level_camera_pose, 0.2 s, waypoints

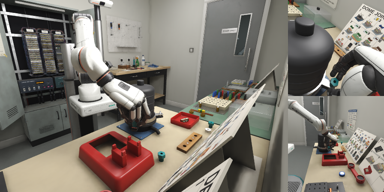R -41 272 566, 6 97 24, 97 0 -25, 30, tips 21 42 176, 34 93 178, 9 93 178, -14 57 91, -31 57 81. Base. Camera 361, 0 29 96, 100 -1 0
R490568391506597524597500475030t500500500i500500500m500500500r500500500l500500500 B500500500

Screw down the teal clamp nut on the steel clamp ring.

R490568391496596526599500514022t500504501i500494500m500496501r500500502l501499504
